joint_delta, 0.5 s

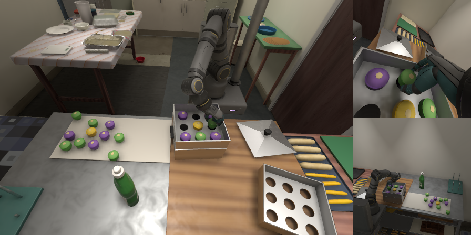R joints 63 14 38 113 31 68 -101, 380 -58 1020, -16 8 -98, 44 90 0, 27, tips 13 12 105, 13 65 105, 5 38 54. Torso joints 580. Base. Camera 864 -237 1554, -69 2 -73, -2 100 4

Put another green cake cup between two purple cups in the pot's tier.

R493527494517493462485485t500507499i501493499m500500500
